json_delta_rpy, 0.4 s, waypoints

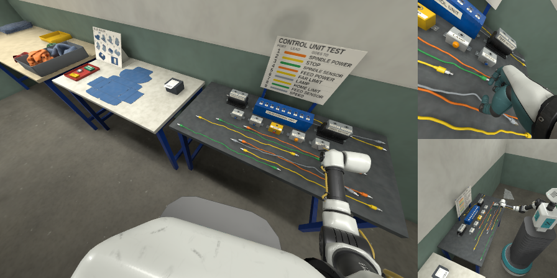R 519 -475 68, 0 0 -100, 91 -42 0, 16, tips 17 25 106, 17 69 108, 6 44 75, -10 41 66, -21 39 60. Base. Head 15 54. Camera 63 13 731, 56 15 -81, 25 -97 0

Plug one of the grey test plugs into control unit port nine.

{"arm": {"position": {"x": -28.6, "y": 5.3, "z": -0.1}, "rotation": {"roll": 1.7, "pitch": 1.6, "yaw": 10.1}, "grip": 0.15, "thumb": {"thumb_x": 0.0, "thumb_y": 2.0, "thumb_z": 0.0}, "index": {"index_x": 0.0, "index_y": -2.0, "index_z": 0.0}, "middle": {"middle_x": 0.0, "middle_y": 0.0, "middle_z": -1.0}, "ring": {"ring_x": 0.0, "ring_y": 0.0, "ring_z": 0.2}, "little": {"little_x": 0.2, "little_y": 0.0, "little_z": 0.0}}, "base": {"forward": 0.1, "left": 0.0, "turn_left": 0.0}}
